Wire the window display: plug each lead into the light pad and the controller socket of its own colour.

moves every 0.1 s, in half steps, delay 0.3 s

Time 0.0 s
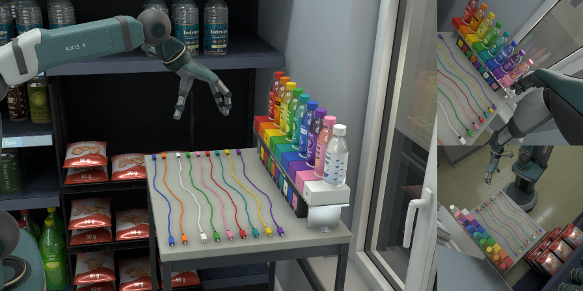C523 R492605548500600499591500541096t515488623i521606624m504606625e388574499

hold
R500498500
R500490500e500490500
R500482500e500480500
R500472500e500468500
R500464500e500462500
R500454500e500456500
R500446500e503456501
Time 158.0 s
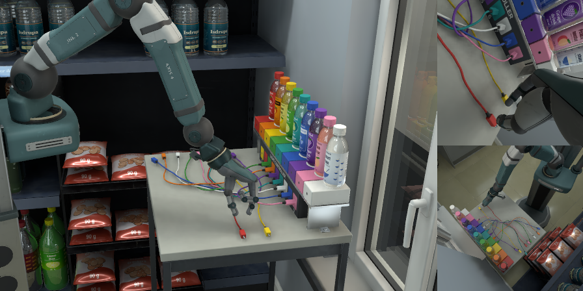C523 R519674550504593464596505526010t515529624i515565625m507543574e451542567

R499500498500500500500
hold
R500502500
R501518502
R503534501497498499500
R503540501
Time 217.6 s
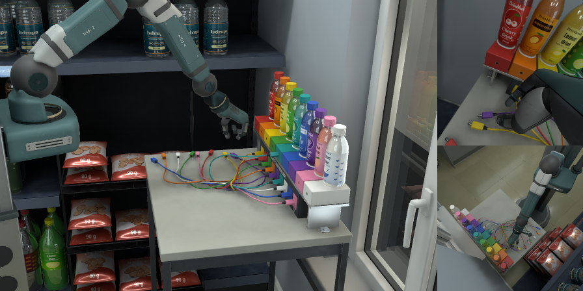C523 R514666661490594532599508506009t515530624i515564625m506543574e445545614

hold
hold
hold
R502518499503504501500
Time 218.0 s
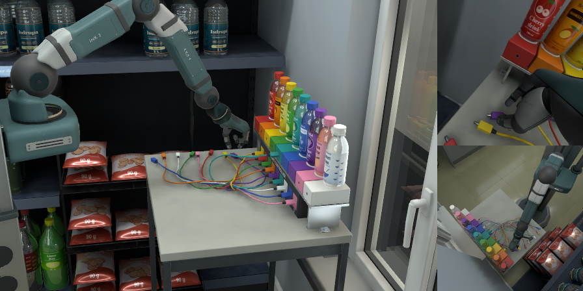C523 R516676666492596526598503517009t515530624i515564625m506543574e449553618

R503536501507508501500
R503542501505508502500
R502534499503504501500
R501520497
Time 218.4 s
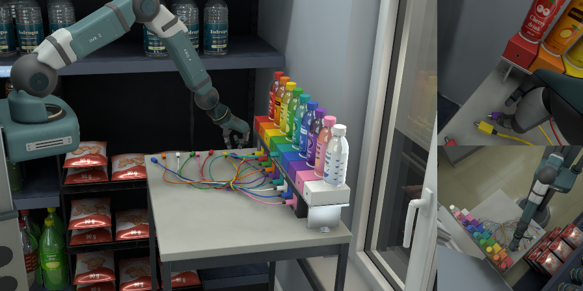C523 R516677667492596527599503516009t515530624i515564625m506543574e449554619

R499508498
Ri500501500
Rt500505500i500496500
hold
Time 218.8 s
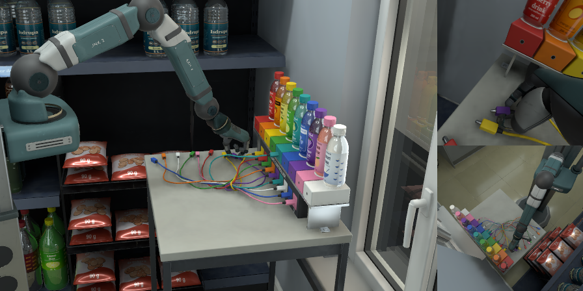C523 R516684667493595530599504513009t515530624i515564625m506543574e452560620

hold
Rt501504500i501495500
Rt501503499i501495499
Rt501510496i502489496m500500497
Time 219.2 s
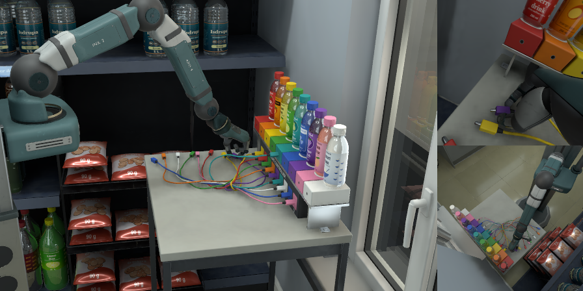C523 R516684667493595530599503513005t515533624i515562626m506543574e452560620

Rt502517494i503483493
Rt501516494i502485494m500500497
R499496498t500509497i501492497m500500497
R493478494502504504500t500507498i501494498m500500497
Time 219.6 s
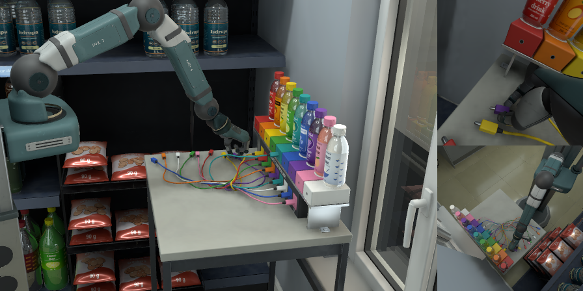C523 R516684667493595530599503513003t515534624i516560626m506543574e452560620

R486452484504510505500m500500497
R479424472507516510500m500500497
R476410460506520513500t500507498m500500497
R478414444507528516500t500509497i501491497m500500497
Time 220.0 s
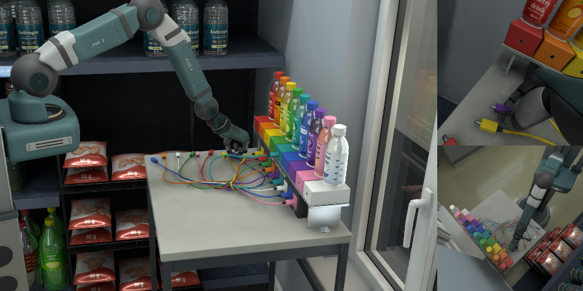C523 R516684666492595530599504513001t516535624i516559625m507544570e451558620

R482430429508532518500t500511497i501489497m500500497
R487446421508536518500t501513496i502488496m500500497
R490456419508536518500t501514495i502486495m500501498
R492462418507538516500t501516494i503484493m500501498
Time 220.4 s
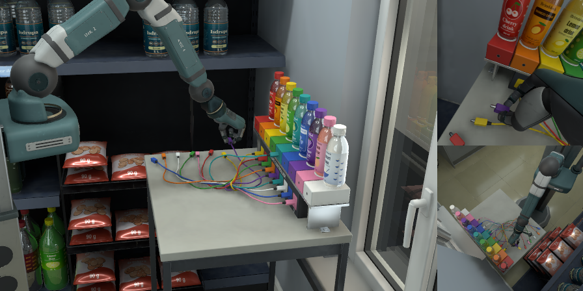C523 R511667659489593536599512498001t516535624i516559625m507544566e444543613

R494468417507538516500t501517494i503483493
R496472417506538515500
R496474417508538514500
R497474418508538514500
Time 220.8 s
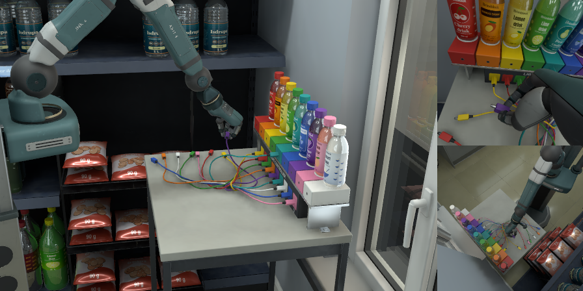C523 R509657643489589545593525474001t516536624i516559625m507544563e439533604

R499476418507538512500t501515495i502485495
R501478419506538513500t501517494i502484494
R504482420506538513500t501514495i502486495
R508486420507538512500t501515494i503484493
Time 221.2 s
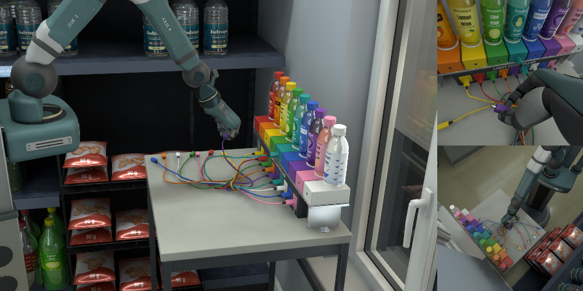C523 R508651627494585552580535452001t516536624i516558625m507545563e435527596

R513490420507538510500t501513495i503485494
R521494419507538510500t500507498i501491497
R532502418507538510500t500506498i501494498
R550516419507538510500
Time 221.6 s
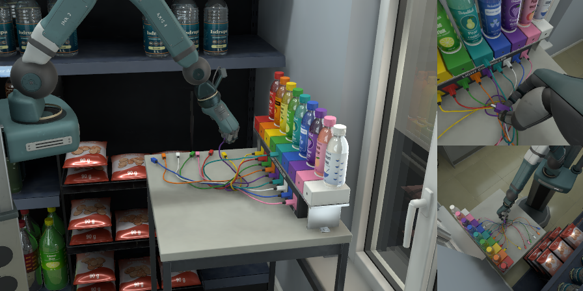C523 R508647612502582557561545435001t516536624i516559625m507545563e432524589

R564528422507536510500t500508498i501493498
R575538427506532508500
R577540436505528507500t500509497i501490497
R568534450503522503500t501511496i502488495
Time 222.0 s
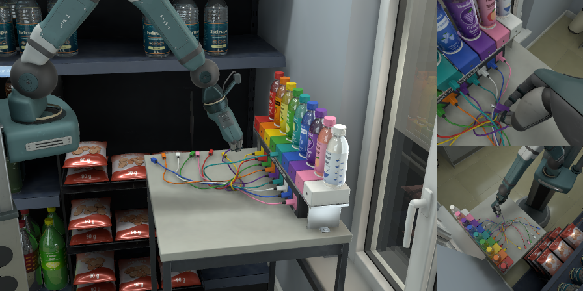C523 R515647596512579560538552424002t515535624i516559625m507545563e436526583

R557526466503514501500t501513496i503486495
R554520483501508502500t501514495i503484494
R552518494t501517494i503483494
R549516502i502483493
